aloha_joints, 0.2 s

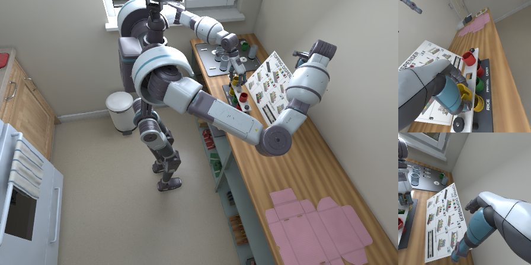R joints 79 48 -53 97 83 -77 -8, 723 -194 1230, 1 -1 -100, 64 77 0, 119, tips 21 -14 152, 30 130 154, 6 130 155. L joints 64 53 -72 119 71 -52 -8, 543 79 979, 4 -1 -100, -37 93 -3, 41, tips 21 -26 153, 31 -86 155, 6 -88 155. Torso joints 562. Base. Camera -134 -870 2012, 24 51 -83, 94 -34 7
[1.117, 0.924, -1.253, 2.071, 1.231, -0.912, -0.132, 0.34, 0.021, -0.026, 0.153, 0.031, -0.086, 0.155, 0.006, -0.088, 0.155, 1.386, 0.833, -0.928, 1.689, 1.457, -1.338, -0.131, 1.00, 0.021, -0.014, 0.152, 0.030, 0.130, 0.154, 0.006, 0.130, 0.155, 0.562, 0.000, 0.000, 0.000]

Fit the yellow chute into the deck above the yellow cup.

[1.115, 0.924, -1.254, 2.071, 1.229, -0.910, -0.132, 0.21, 0.022, -0.041, 0.150, 0.030, -0.078, 0.153, 0.006, -0.080, 0.153, 1.386, 0.832, -0.928, 1.689, 1.457, -1.338, -0.132, 1.00, 0.021, -0.014, 0.152, 0.030, 0.130, 0.154, 0.006, 0.130, 0.155, 0.562, 0.000, 0.000, 0.000]
